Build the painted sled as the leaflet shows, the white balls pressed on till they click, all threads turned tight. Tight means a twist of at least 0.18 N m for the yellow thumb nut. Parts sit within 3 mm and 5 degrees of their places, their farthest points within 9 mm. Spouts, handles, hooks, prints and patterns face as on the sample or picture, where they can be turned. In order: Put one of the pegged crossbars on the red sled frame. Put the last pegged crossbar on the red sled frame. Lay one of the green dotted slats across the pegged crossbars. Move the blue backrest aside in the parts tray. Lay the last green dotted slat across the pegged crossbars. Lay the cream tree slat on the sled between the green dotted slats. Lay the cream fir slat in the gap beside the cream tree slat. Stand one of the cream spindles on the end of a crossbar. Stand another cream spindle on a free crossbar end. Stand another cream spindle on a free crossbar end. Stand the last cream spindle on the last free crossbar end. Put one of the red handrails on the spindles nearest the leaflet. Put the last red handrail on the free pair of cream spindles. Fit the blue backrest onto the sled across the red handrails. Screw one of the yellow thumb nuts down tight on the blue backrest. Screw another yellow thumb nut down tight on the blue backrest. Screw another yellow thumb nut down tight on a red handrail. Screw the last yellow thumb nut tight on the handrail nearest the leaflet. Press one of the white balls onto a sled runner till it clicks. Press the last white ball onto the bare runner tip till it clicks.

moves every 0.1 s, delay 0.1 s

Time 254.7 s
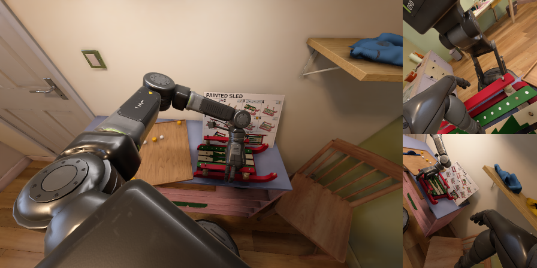C549 R648562273500600500464500593096t515488623i521606624m504606625r487607622l472604602e628561200 L526634319499600500509500600096t515510624i523399625m507396626r490460566l479461560e461560346 E534549

L461470508500485500500t500487501i500511500m500511500
L445479512500479500500t500488500i500512500m500512500e427486494
L435489515500475500500t500488500i500513500m500512500e418490485
L431496516500472500500t500489500i500512500m500512500e413494474
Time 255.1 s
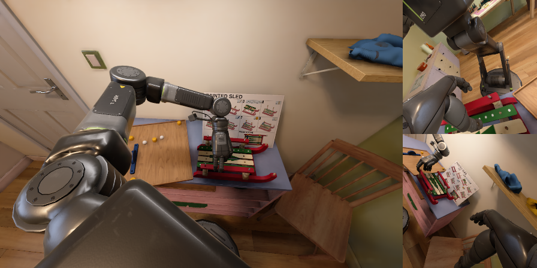C549 R647563273500600500464500593096t515488623i521606624m504606625r487607622l472604602e628562200 L509625323499600500485500599067t515495625i523415625m506411625r490460566l479461560e441555346 E534549

L431501515500471500500t500489500i500512500m500512500e417501464
L433501515500470500500t500490500i500512500m500512500
L432504515500468500500t500491500i500511500m500512500
L431504515500467500500t500490500i500505500m500511500
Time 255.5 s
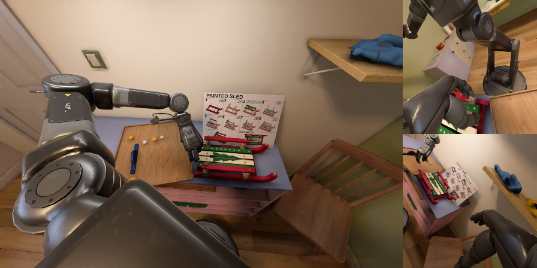C549 R648562273500600500464500593096t515488623i521606624m504606625r487607622l472604602e628561200 L481625330500600499445500584039t515482625i523430625m506426625r490460566l479461560e406553331 E534549

L432503515500466500500t500490500i500503500m500505500
L431503516500466501500t500496500m500504500e456504432
L432503516500467501500m500501500
L433503516500468500500t500496499i500503499m500504499r500500499l500500499
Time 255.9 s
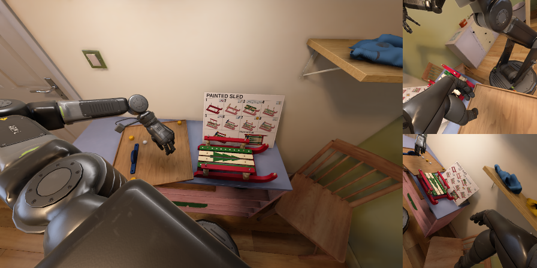C549 R648562273500600500464500593096t515488623i521606624m504606625r487607622l472604602e629561201 L453626336500600499412500548024t515473625i523435625m506434625r490460566l479461560e383554305 E534549

L433503515500469500500t500498500i500501500m500501500r499500500l500499500
L433505516500471501500t500495499i500502500m500502500r500500499e488502455
L434508516500473501500t499500500i500499500m500499500r500500501l500500501e492504464
Re500501502 L439515515500476501500i500499500e496506477
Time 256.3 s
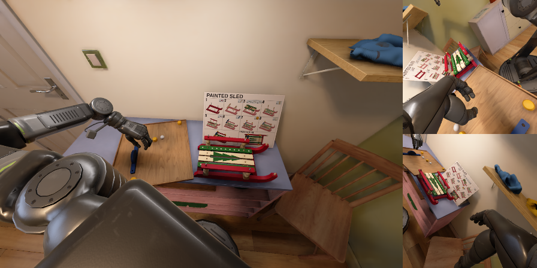C549 R648562273500600500464500593096t515488623i521606624m504606625r487607622l472604602e629561201 L425628343501600499400501506019t515470624i523437625m506436625r490460566l479460559e375555283 E534549

L448522513500480501500t500501500m500499500
L466527509501487501500t500501500
L483529505501493501500
L495522502
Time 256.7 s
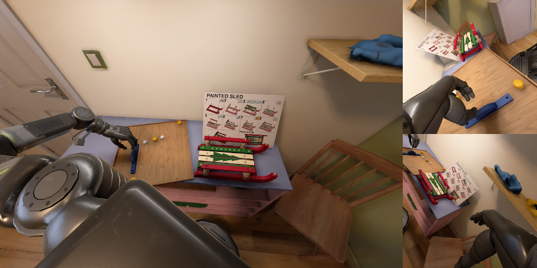C549 R648562273500600500464500593096t515488623i521606624m504606625r487607622l472604602e629562201 L406638347501600500402501481021t515471624i523436625m506435625r490460566l479461560e374558277 E534549

L500513501
L502506500500500500500
L501503500
hold
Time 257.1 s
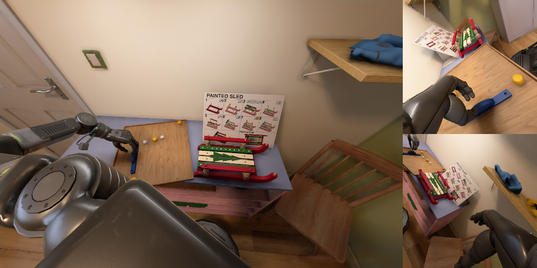C549 R648562273500600500464500593096t515488623i521606624m504606625r487607622l472604602e629562201 L405643347500600500402500480021t515471624i523436625m506435625r490460566l479461560e374560279 E534549

hold
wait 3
L503499500
hold
L502499501
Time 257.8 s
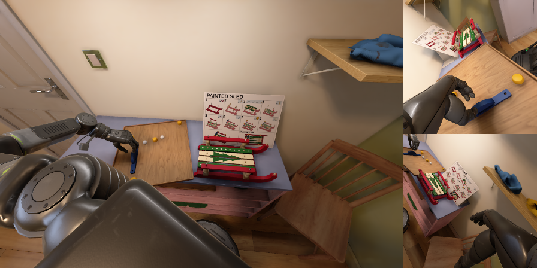C549 R648562273500600500464500593096t515488623i521606624m504606625r487607622l472604602e629562201 L405644347500600500402500480021t515471624i523436625m506435625r490460566l479461560e374560279 E534549

hold
hold
hold
L500504500
L499509500
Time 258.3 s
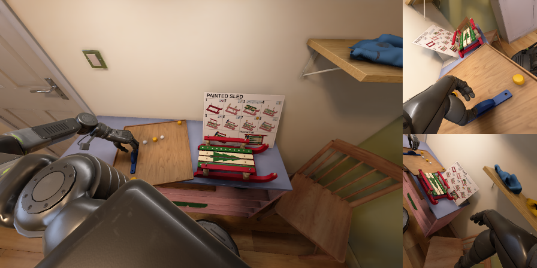C549 R648562273500600500464500593096t515488623i521606624m504606625r487607622l472604602e629562201 L406644347500600500402500480021t515471624i523436625m506435625r490460566l479461560e374560279 E534549

L499512500500501500500
L500514500
L501514501
L500513501
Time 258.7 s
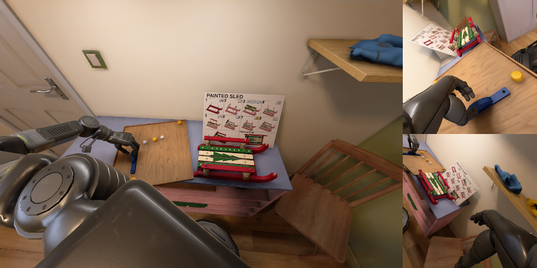C549 R648562273500600500464500593096t515488623i521606624m504606625r487607622l472604602e629562201 L405649347501600500402500481021t515471624i523436625m506435625r490460566l479461560e375561281 E534549

L500511500
L501508500
L501504500
L501501500
